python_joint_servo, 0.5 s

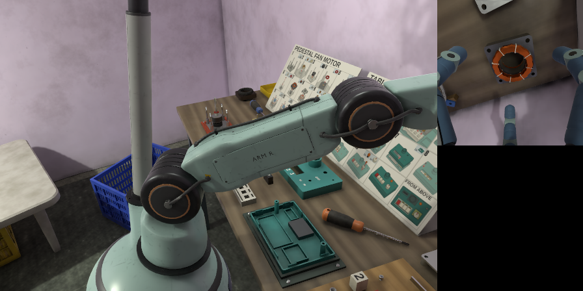R joints 23 52 40 4 79 -60, 604 -258 94, -1 1 -100, 80 60 0, 119, tips 0 -68 147, 58 33 146, -58 33 146. Torso joints 190. Base. Camera -76 -557 633, 20 84 -50, 95 -29 -9
arm.servo_j([0.402, 0.909, 0.693, 0.078, 1.381, -1.054])
arm.gripper.move(0.119)
arm.move_thumb(0.000, -0.068, 0.147)
arm.move_index(0.058, 0.033, 0.146)
arm.move_middle(-0.058, 0.033, 0.146)
torso.move(0.190)
base.move(0.000, 0.000, 0.000)

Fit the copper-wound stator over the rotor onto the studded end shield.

arm.servo_j([0.399, 0.926, 0.713, 0.078, 1.339, -1.051])
arm.move_index(0.059, 0.033, 0.146)
arm.move_middle(-0.059, 0.033, 0.146)
